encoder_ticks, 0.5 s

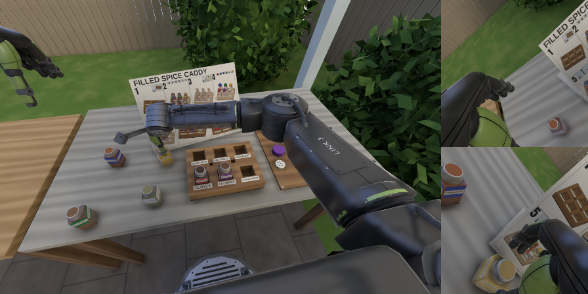R joints 84 1 -95 76 52 -63 62, 536 131 96, 0 0 -100, 92 40 0, 61, tips 15 8 125, 24 84 126, 6 84 126, -10 40 66, -21 40 60. L joints 96 57 -58 100 75 -98 37, 506 303 374, 0 0 -100, -100 0 0, 96, tips 15 12 123, 21 -106 124, 4 -106 125, -13 -107 122, -28 -104 102. Torso joints 454. Base. Head -11 50. Camera 99 -12 571, 63 -12 -77, -19 -98 0
2999,2057,967,2918,2645,1330,2755,61,15,8,125,24,84,126,6,84,126,-10,40,66,-21,40,60,3146,2697,1386,3182,2901,934,2470,96,15,12,123,21,-106,124,4,-106,125,-13,-107,122,-28,-104,102,454,0,0,2048,1924,2617

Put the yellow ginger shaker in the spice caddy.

2954,2051,949,2894,2602,1362,2766,46,15,15,125,24,75,126,6,74,126,-10,40,66,-22,40,59,3146,2697,1386,3182,2901,934,2470,96,15,12,123,21,-106,124,4,-106,125,-13,-107,122,-28,-104,102,454,0,0,2048,1926,2617
